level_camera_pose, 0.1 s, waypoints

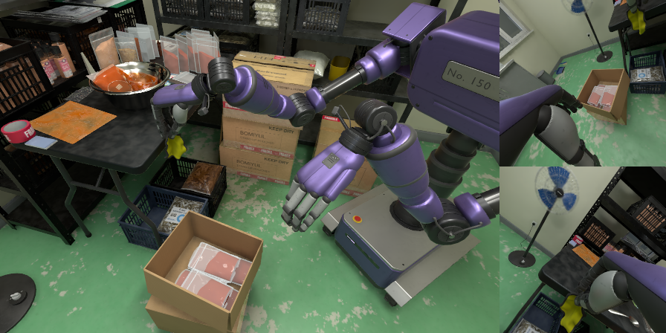R -295 601 835, -24 97 8, -93 -25 26, 0, tips 25 72 218, 39 93 221, 7 92 220, -22 88 213, -48 92 192. L 230 676 565, 10 99 6, 86 -11 50, 168, tips 26 19 216, 37 -182 218, 7 -183 219, -22 -184 213, -49 -181 180. Camera 1402, 2 68 74, 100 -3 0
R426650459476597508407475526000t500500500i500500500m500500500r500500500l500500500 L557669391510599506586489550168t500500500i500500500m500500500r500500500l500500500

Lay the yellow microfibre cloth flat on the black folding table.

R416652461472596507407471524000t503526490i497482493m500493496r500501500
